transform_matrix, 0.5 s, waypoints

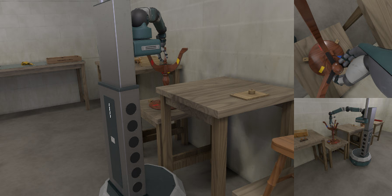R 558 432 957, 10 -58 -81, -10 80 -59, 39, tips 15 20 125, 24 73 126, 6 74 125. Base. Camera -637 -1131 1154, 52 81 -26, 83 -55 -6
matrix: -0.990 -0.099 0.101 0.558 -0.140 0.802 -0.580 0.432 -0.024 -0.589 -0.808 0.957; gripper: 0.039; thumb: 0.015 0.020 0.125; index: 0.024 0.073 0.126; middle: 0.006 0.074 0.125
base: 0.000 0.000 0.000

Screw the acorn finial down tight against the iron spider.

matrix: -0.434 -0.719 0.544 0.554 -0.901 0.348 -0.258 0.430 -0.004 -0.602 -0.799 0.957; thumb: 0.015 0.019 0.125; index: 0.024 0.074 0.126; middle: 0.006 0.075 0.125
base: 0.000 0.000 -0.001
